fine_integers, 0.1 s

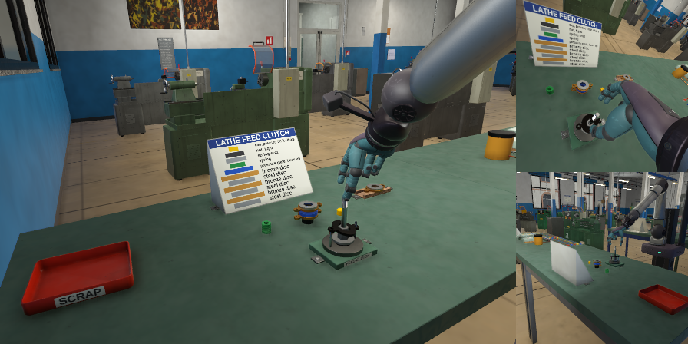R 492 -86 152, 22 16 -96, 72 -69 5, 56, tips 15 12 124, 24 83 125, 6 83 125, -10 40 66, -22 39 59. Base. Camera 73 385 395, 80 -50 -32, -54 -84 -3
49206,-8621,15243,-27990,-12135,-4098,5619,1496,1168,12449,2352,8274,12543,621,8300,12523,-997,3982,6557,-2158,3947,5935,0,0,0

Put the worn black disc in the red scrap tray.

49276,-8811,11892,-28135,-11929,-4049,6035,1500,911,12449,2350,8439,12542,620,8466,12517,-1001,4038,6628,-2137,3958,5974,-13,14,1
